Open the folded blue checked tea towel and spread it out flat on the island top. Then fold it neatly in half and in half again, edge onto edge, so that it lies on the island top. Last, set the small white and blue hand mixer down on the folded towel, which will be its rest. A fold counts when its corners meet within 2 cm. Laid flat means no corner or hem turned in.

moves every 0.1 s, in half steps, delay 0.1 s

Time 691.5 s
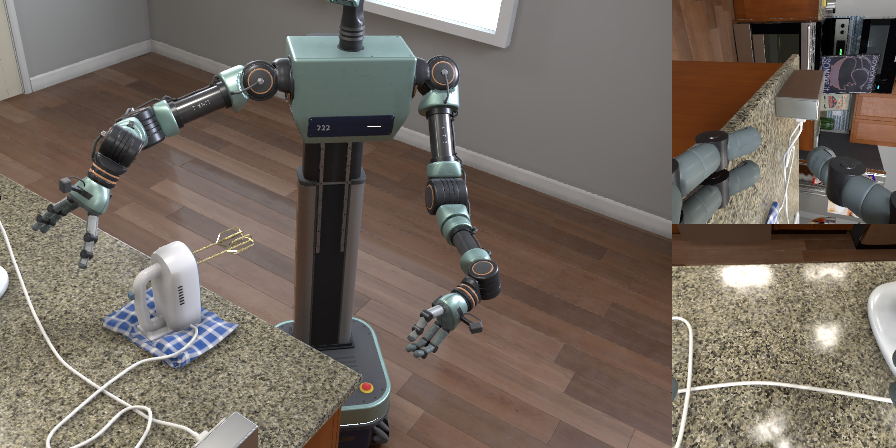C534 R374716536451575455424489564126t500425645i512574647m488574647e393700637 L559757516428524434480403486028t500523645i512478646m488478646e589737633

hold
R503498505
hold
R503496505
hold
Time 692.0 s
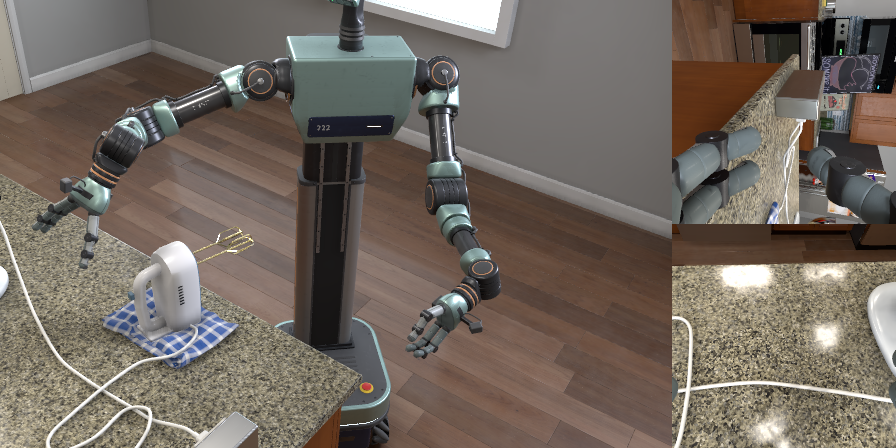C534 R374716537451575455424488564126t500425645i512574647m488574647e393700637 L559757516428524434480403486028t500523645i512478646m488478646e589737633

hold
hold
R503510505501500497500t500509500i500491500m500492500
R504524505503500496500t500512500i500488500m500488500
R504532505503500496500t500511499i500489499m500490499
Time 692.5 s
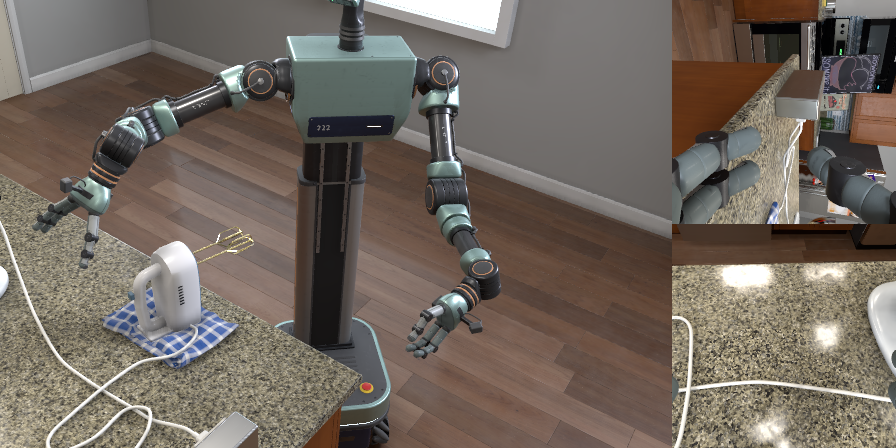C534 R374717537452575455424489564126t500427646i512572647m488572647e393700637 L559757516428524434480403486028t500523645i512478646m488478646e589737633

R506534504502498495500t500509499i500490499m500490499
R507536505504498494500t500507500i500489500m500490500
R507536505505500493500t500506500i500488500m500489500
R507536505504500494500t500506500i500488500m500488500
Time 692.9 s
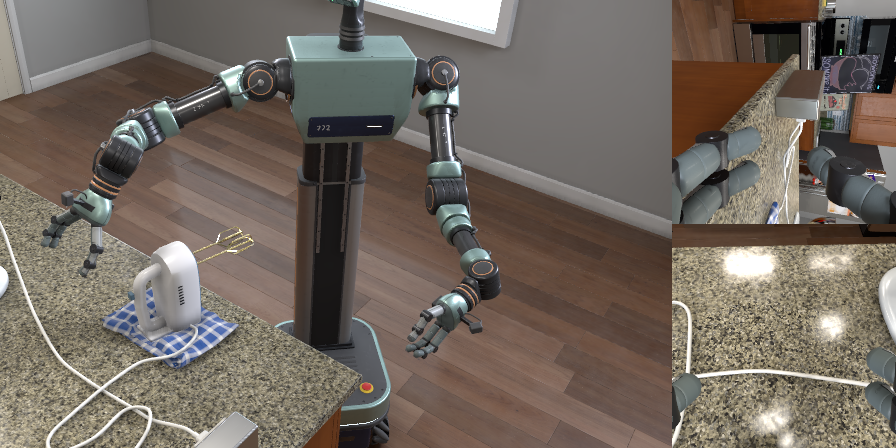C534 R375725537455578457423490563099t500441645i512556647m488557647e393702638 L559757516428524434480403486028t500523645i512478646m488478646e589737633

R507536505504498494500t500507500i500488500m500489500
R508534507504498494500t500507500i500488500m500488500
R508536507503498492500t500508500i500488500m500488500
R508536507503498492500t500509500i500488500m500488500
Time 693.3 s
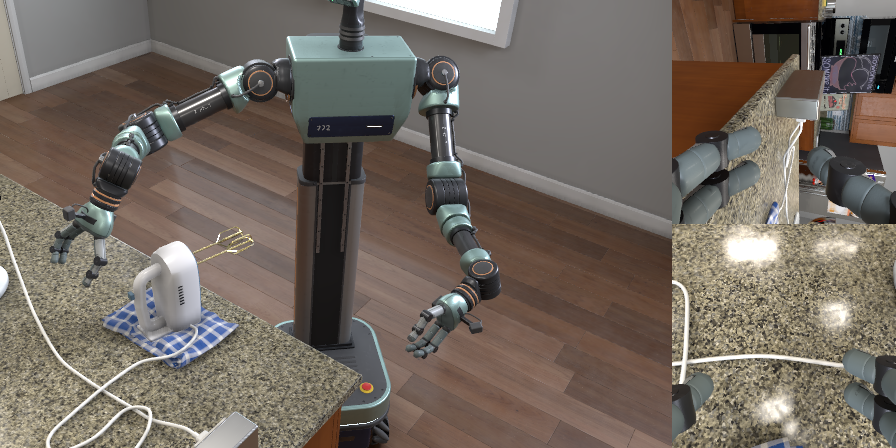C534 R377733537459582459422492562077t500448645i512542647m488544647e394705639 L559757516428524434480403486028t500523645i512478646m488478646e589737633

R507534505503500492500t500509500i500488500m500488500
R509536505505500491500t500509500i500488500m500488500
R509536505504498489500t500511500i500495500m500495500
R509534505502498490500t500512500i500495500m500494500
